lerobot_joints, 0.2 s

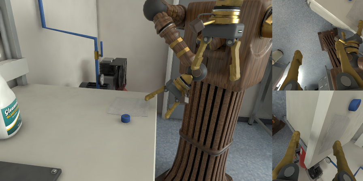R joints 101 -13 47 102 -104 -81 73, 401 -35 886, 46 -45 -77, 55 -54 64, 100. L joints 152 14 21 111 -30 -49 34, 428 186 1102, 0 0 -100, 0 -100 0, 100. Torso joints 459. Camera 889 425 1230, -58 -72 -38, -79 62 3
{"right_j1.pos": 101.1, "right_j2.pos": -13.0, "right_j3.pos": 46.9, "right_j4.pos": 102.2, "right_j5.pos": -104.5, "right_j6.pos": -81.3, "right_j7.pos": 72.7, "right_grip.pos": 100, "left_j1.pos": 151.6, "left_j2.pos": 14.0, "left_j3.pos": 21.2, "left_j4.pos": 111.0, "left_j5.pos": -29.8, "left_j6.pos": -48.9, "left_j7.pos": 33.5, "left_grip.pos": 100, "t1.pos": 458.9}

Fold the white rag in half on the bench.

{"right_j1.pos": 97.5, "right_j2.pos": -14.4, "right_j3.pos": 43.9, "right_j4.pos": 98.3, "right_j5.pos": -106.1, "right_j6.pos": -79.6, "right_j7.pos": 73.0, "right_grip.pos": 100, "left_j1.pos": 151.6, "left_j2.pos": 14.0, "left_j3.pos": 21.2, "left_j4.pos": 111.0, "left_j5.pos": -29.8, "left_j6.pos": -48.9, "left_j7.pos": 33.5, "left_grip.pos": 100, "t1.pos": 458.9}
